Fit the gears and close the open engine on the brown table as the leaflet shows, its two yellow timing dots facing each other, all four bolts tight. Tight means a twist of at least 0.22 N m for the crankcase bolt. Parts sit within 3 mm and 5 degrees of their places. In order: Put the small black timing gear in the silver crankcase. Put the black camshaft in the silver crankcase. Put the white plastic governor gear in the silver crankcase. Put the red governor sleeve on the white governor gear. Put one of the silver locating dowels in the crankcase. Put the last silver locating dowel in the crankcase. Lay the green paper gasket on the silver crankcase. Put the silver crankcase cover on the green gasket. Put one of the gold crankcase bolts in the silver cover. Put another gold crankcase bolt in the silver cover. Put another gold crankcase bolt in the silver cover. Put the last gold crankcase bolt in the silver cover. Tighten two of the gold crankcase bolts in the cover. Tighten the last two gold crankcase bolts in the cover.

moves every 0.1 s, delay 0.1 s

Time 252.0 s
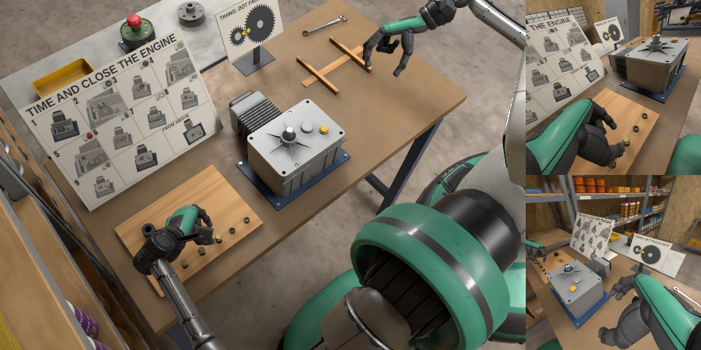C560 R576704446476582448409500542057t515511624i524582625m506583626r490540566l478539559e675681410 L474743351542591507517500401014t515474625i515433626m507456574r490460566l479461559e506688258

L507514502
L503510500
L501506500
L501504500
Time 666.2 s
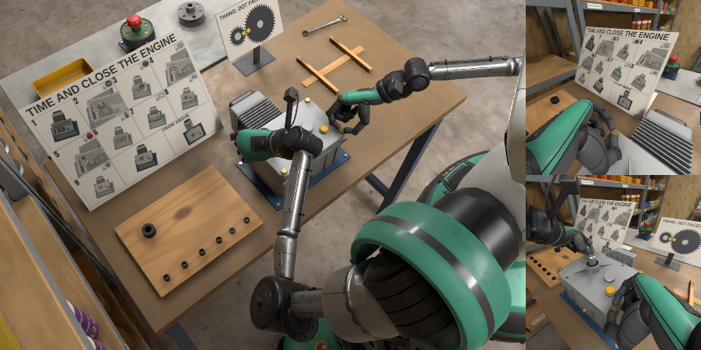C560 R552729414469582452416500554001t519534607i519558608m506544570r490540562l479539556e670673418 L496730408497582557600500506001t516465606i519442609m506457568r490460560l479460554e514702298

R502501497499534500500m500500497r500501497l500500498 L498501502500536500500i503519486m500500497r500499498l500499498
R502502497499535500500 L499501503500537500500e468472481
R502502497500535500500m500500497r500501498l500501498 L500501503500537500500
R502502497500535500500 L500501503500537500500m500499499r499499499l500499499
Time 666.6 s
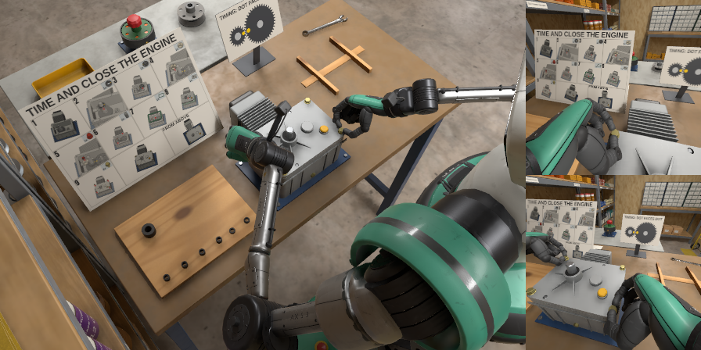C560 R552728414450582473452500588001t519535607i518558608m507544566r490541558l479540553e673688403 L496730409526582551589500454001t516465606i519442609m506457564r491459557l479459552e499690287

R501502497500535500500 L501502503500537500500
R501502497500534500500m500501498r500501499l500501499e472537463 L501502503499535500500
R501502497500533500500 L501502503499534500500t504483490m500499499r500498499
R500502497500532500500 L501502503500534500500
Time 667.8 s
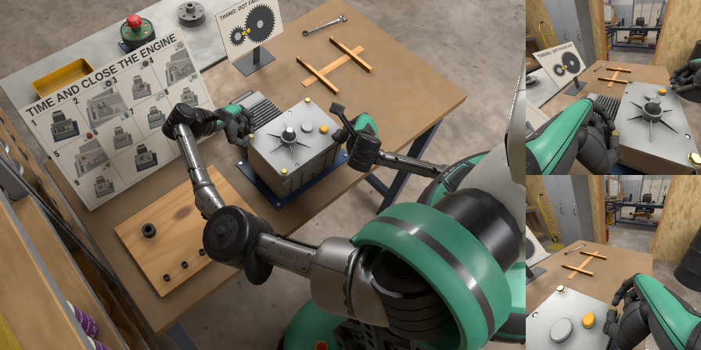C560 R553729415462582544575500566002t519534606i518558608m507545563r490543556l478541551e633713369 L496730409554582483468501405002t517465606i520442609m506455562r490457556l478458551e497674324

Rt500498500i499502500 L502501499t500502500i499498500
Rt500497500i499503500 Lt501503501i500497500
Rt500496501i499503500 Lt501504501i500497500
Rt499495500i499506500m500499504r500499504l500500502 Lt500506501i499493499m500501504r500501504l501502502
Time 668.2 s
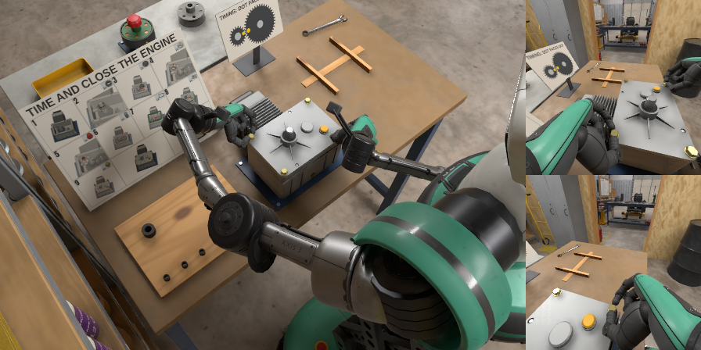C560 R553729415463582544577500564005t519532606i518560608m507545563r490543556l478541551e632713369 L497730409554582480466500406005t517468606i519440609m506455562r490457556l478458551e498674325

Rt499497500m500499506l500499503 Lt500503500i499495499m500502507l500501503
Rm500500506r501497504l501498506 Li499497500m500501508r500502507l500502506
Rt499500500m500500506r500499505 Lm500500506
R500499501500493500500m500500505r500499505l500500503 L500500499500492500500i499500500m500500505r500500503l500500502
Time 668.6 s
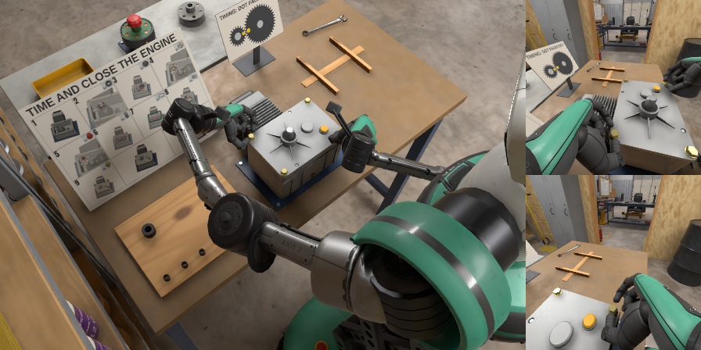C560 R552729415463582544577500564011t518528607i517566608m507544568r490541560l478540555e632713369 L497730409554582480466500406012t517472606i518434608m506457569r490459561l478460555e498674325

R501500502499480500500m500500504r500501503l500500502 L500500499500479500500r500500502l501500502
R502500501499470500500r500500502l500500502 L500500497500468500500r500500502
R503499500500466500500i500500499r500500502e549493523 L501499496500464500500
R502499501500466500500 L501499496501463500500l500500501
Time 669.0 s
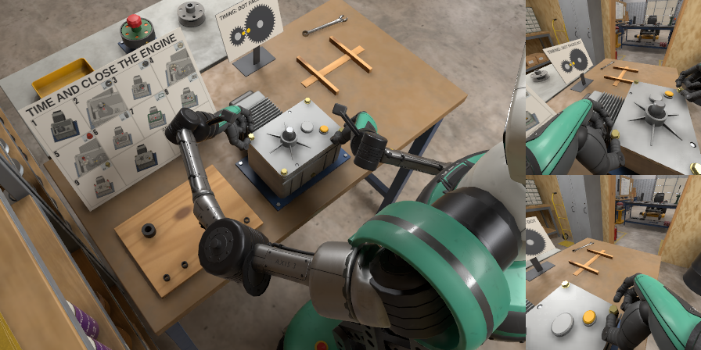C560 R552730415452582531555500584012t518528607i517566608m507544574r490540565l478539559e646712375 L496730409557582497496499400011t517472606i517434608m506457574r490459565l479461559e492679305

R502500502500465500500 L501500497501464500500r500501501
R501499503500466501500e545478531 L502500498500465500500
R501499502499467501500 L503500498500466499500e500503473
R500499503499468501500 L503500498501466499500
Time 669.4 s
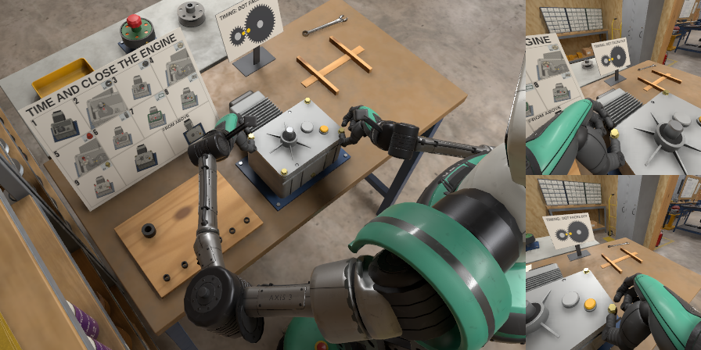C560 R552729415444582510516499599012t518528607i517566607m507544574r490540566l478539559e660707384 L496730409552583521539500408011t517472606i517434608m506457574r490460566l479461559e490678293

R500499502499467500500 L502500499501465500500
R500499502500466500500 L501499499500464500500
R499499503500466501500e519459539 L501499500500463500500
R499499503499466501500 L500500500500463500500
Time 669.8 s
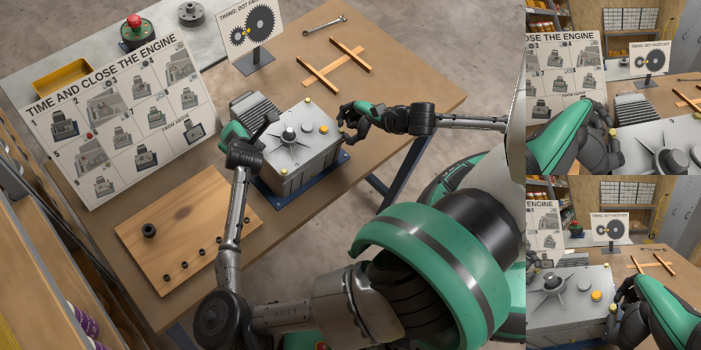C560 R552729414447582480465500594012t518528607i517566607m507544574r490540566l478539559e673690402 L497730409534582546580500440011t517472606i517434608m506457574r490460566l479461559e498688287

R499499504499466500500 L500500500500462500500
R499499504499466500500 L500501499500462500500
R499498504499467501500 L501501498499463500500
R499497504499471501500t500504500i500496500 L502502498499468500500t500496500i500504500e527516529
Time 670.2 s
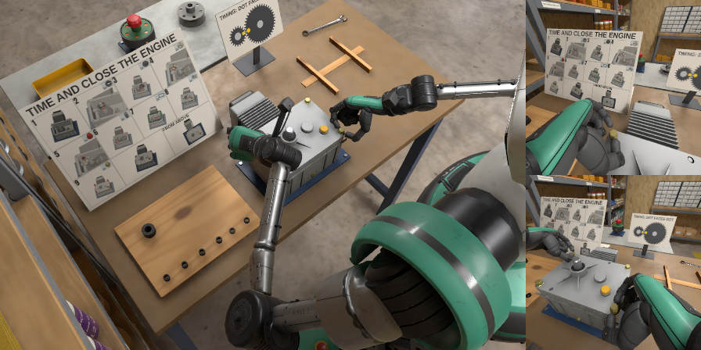C560 R552729413460582460430501571012t518528607i517566607m507544574r490540566l478539559e673679412 L496729409511581557598500481011t517472606i517434608m506457574r490460566l479461559e507697292

R499498503500483501500t500505500i501495500 L501502499499480501500t500495500i500505500
Li500505500
R499500499500499500500i501495500 Li501505500
Rt500501500i500495501 Lt500499500i501505500
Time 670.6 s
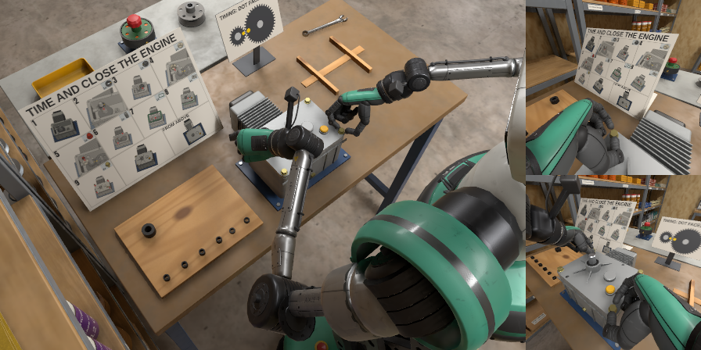C560 R552729414471582451413500550005t518533607i518561608m507544574r490540566l478539559e670674418 L496730409493581558599501510004t517467606i518439608m506457574r490460566l479461559e514701299

Rt500502500i500495500 Lt500498500i501505500
Rt500503500i500500499 Lt500497500i500500499
Rt500501500i500498499 L501500500t501497498i501505497r500500499
Rt501507496i502491496m500500499r500500498l501500499 Lt501490494i502512493m500500497r500500497l500500498
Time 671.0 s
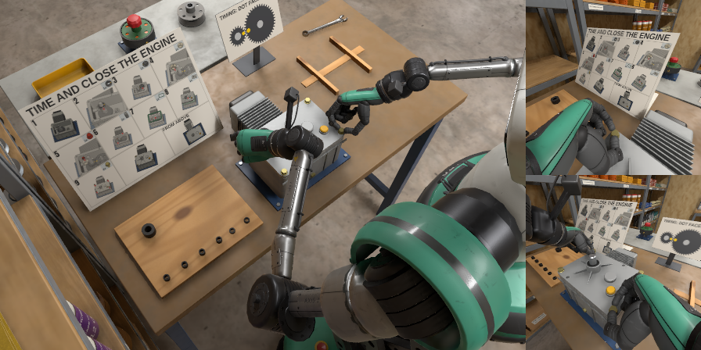C560 R552729414471582451413500550002t518534607i518559608m507544574r490540566l478539559e670674418 L496730409494582557599501510002t517466607i519442608m506457574r490460566l479461559e514701299

Rt501513492i503484491m500500497r500500497l501500497 Lt502484490i503518489l501500497
R501501500500504500500t502518488i504481487r500500497 L500500500500504499500t502483490i504518488m500500497r500500497
R502501499500515500500t502515490i503484489m500500497r500500497l501500497 L500500501500516499500t502482489i504519487m500500497r500500497l501499498
R503501498500525499500t501511493i502488493m500500497r500500497 L499500502500528500500m500500497r500500497l500500498
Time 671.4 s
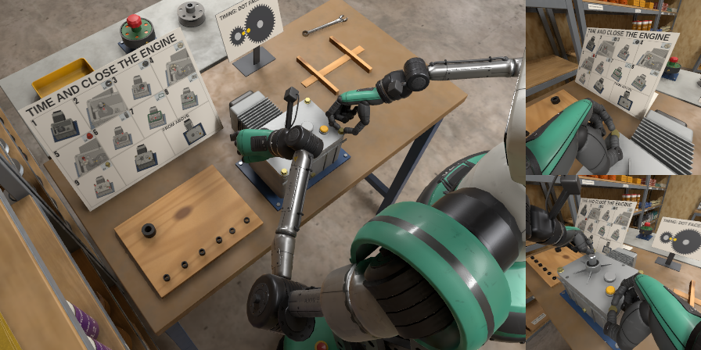C560 R552729414470582451414500551002t518534607i519558608m507544571r490540563l479540557e670674418 L496730408495582557600500509001t518466606i519442608m506457571r490460563l479461557e513701299

R503501497500532499500t500512492i502487492m500500497r500500497l500500498 L499500502500535500500m500500497r500500497l500500498
R502501497500534500500t500514492i501485491m500500497r500500497l500500498 L499501502500536500500m500500497r500500497l500500498e469475478
R501501498500535501500t502514492i497484489m500500497l500500498 L499501503500536500500
R502502500501535500500t504515491i498481486m500500497r500501497l500501498 L500501503500536500500m500500497r500499498l500499498
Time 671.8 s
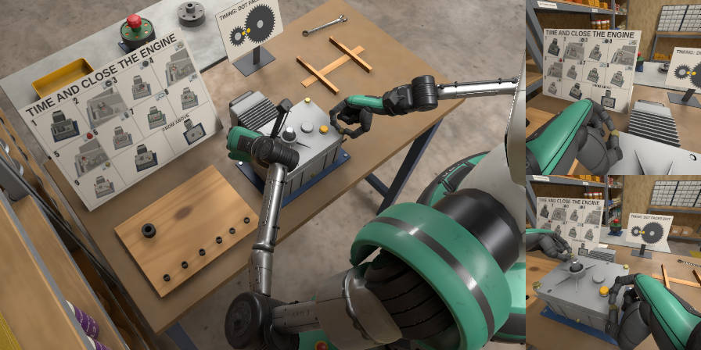C560 R551729414452582469446500584000t516536605i521558609m507544567r490540560l479540554e673684407 L496730409523582553592500460001t517466606i519442608m506457567r490460559l479460554e500691287

R504503499500535500500i503481486m500500497l500501498 L501502503499537500500
R504502498500535500500t503517490 L501502503499536500500
R503502498500534500500m500501498r500501499l500501499 L501502502500534500500m500499498r500499499l500499499
R502502498500533499500 L501502502500533500500
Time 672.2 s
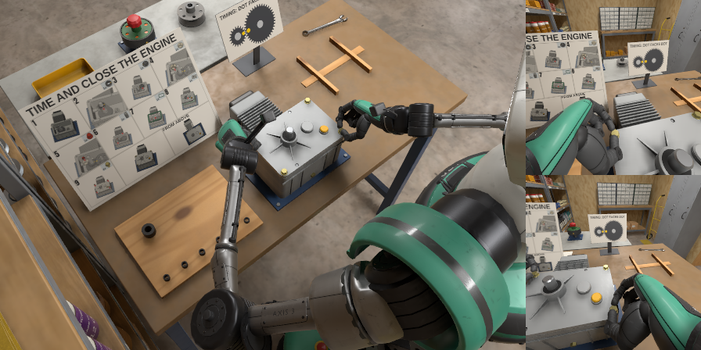C560 R551729415443582492485500599001t518535606i519558609m507544564r490541557l479541552e669697396 L496730409543582537566500425001t517466606i519442608m506457564r490460558l478459552e492682288

R502502498500533499500 L501502503500534500500
R502502498500534499500r499501499e458523471 L501502503499536500500m500499500r499499499l500500499
R501502497500534500500 L502502503500537500500
R500502497500534500500 L502502503500537500500
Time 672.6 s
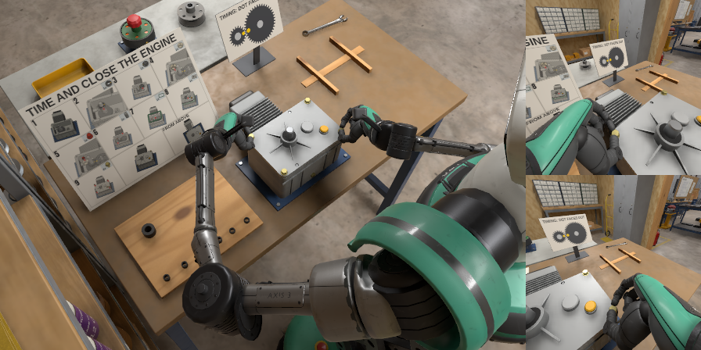C560 R552729415445582518531500595002t519534607i519557609m507545563r490542556l478541551e654708383 L496730409556582514524500403002t517466606i519442608m506455563r490459557l478458551e490678297

R500502498500535499500 L502502503500536500500
R499502498500534499500t500515491i502485490r500501500e452505480 L502502502500535500500t502485492i503516490r500499500
R500502498500523499500t500506497i501494497 L502501501500524500500t500494497i501507497
Rt500499500i500501500r500499500 L502501500499511500500t500501500i500499500r500501500
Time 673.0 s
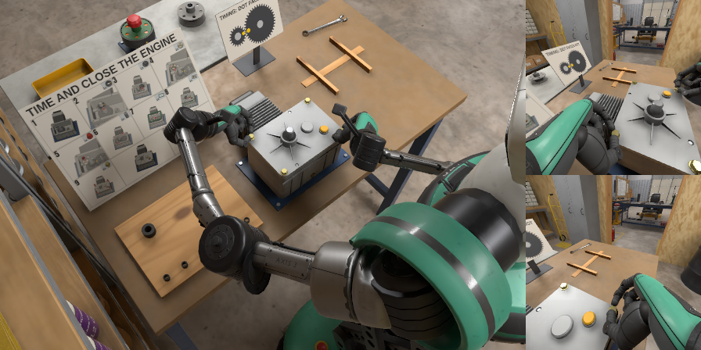C560 R552729415459582541571500571002t520534607i519557608m507545563r490542556l478541551e636713372 L496730409556582487475501403002t518466606i519442608m506455563r490458556l478458551e495675319

Rr500499500 Lt500501500r500501500
Rt500498500i499502500 L502501499499501500500t500502500i500497500
Rt500497501i500503500 Lt500503500i500497500
Rt500494501i500507500m500500501r500500501l500500501 Lt500505500i499494500m500500501r500500501l500500501
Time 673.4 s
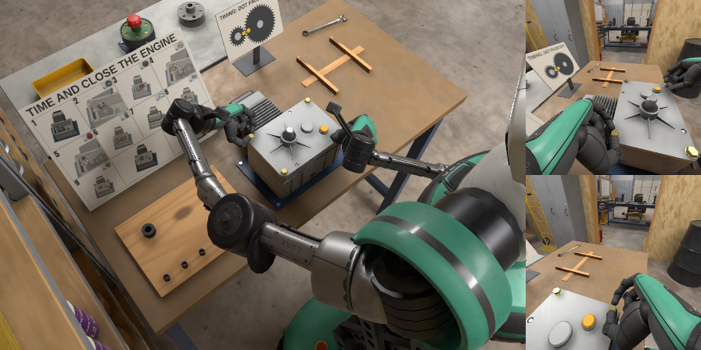C560 R553730415463582544576500565004t520533606i519559608m507545563r490542556l478541551e632713371 L496730409554582481466500406004t518467606i519441608m506455563r490458556l478458551e497674325

Rt499495500i499507500m500499505r500500503 Li499494499m500501505r500500503l501502503
Rt498498499i498504499m500499506r500499503l501498505 Lm500500506r500501504l501502505
R500499500m500500506r500499507l500499503 Lm500500506r500501507l500501503
Rm500500506l501498504 Lm500500505l500500502
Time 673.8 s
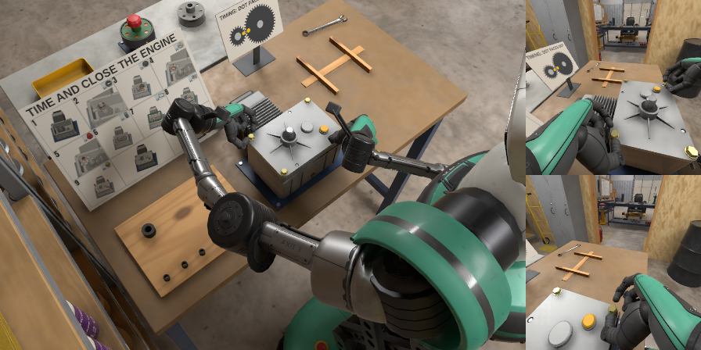C560 R553730415463582544576500565012t519528607i518566608m507544567r490541559l478541553e632713371 L497730409554582480466500406012t518472606i518434607m506456567r490459559l478460554e497674325

Rm500499505l501498503 Lm500501505r500500504l500500502
Rr500500502l501499503 Lr500500502
Rr500500502 Ll500500502
Lr500500501
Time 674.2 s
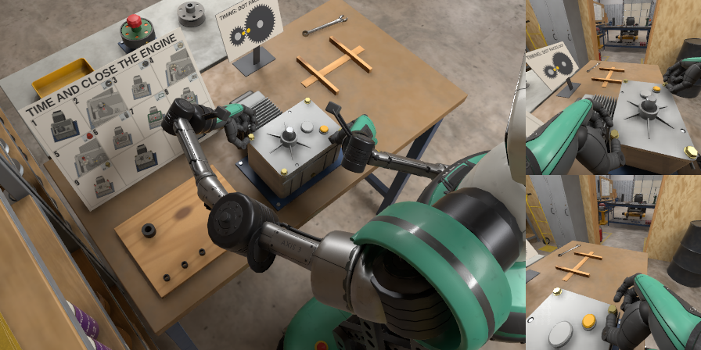C560 R553730415463582544576499565011t518528606i517566607m507543574r490540565l479539558e632712371 L497730409554582480466500406012t518472606i518434607m506456574r490460565l478460557e497674325

Rl500500501 Ll501500502
R500500500500494501500 L500501499500494500500
R501500501499482501500 L499502498500480500500
R502500501499471500500 L499502497500469501500
R502499501500466500500e548492523 L500500496500464500500
